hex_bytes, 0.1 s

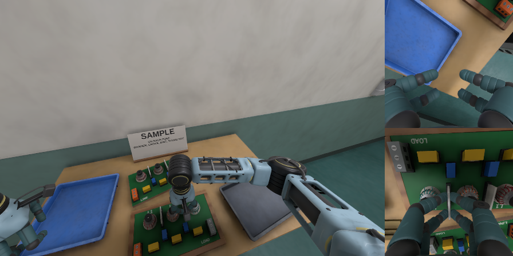R -34 530 226, 0 100 0, -97 0 -26, 0, tips 19 -7 129, 19 7 130, -19 8 130, -19 -6 130. L -400 416 108, 0 100 0, 71 0 -70, 30, tips 19 23 109, 19 -23 109, -19 -23 109, -19 23 109. Base. Camera 590, 0 58 81, 100 0 0

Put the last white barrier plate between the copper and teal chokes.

803801811800800800FFF800800800800800800800800800800800800800800800800800800BB0800800800800800800800800800800800800800800800
